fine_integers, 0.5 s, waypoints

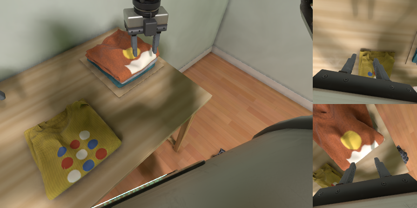R 497 -145 929, -1 10 -100, -3 -99 -10, 55. L 444 279 952, 3 -5 -100, 18 -98 5, 50. Base. Head -22 58. Camera 104 -26 1256, 49 -20 -85, -38 -93 0
49727,-14499,92932,-30424,491,110,5549,44383,27863,95152,30767,2844,366,5034,0,0,0,-3848,10113

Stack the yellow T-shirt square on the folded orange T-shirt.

49649,-14571,92999,-30518,557,120,5549,44467,27745,95157,30790,2706,343,5035,1162,7,946,-3822,10112
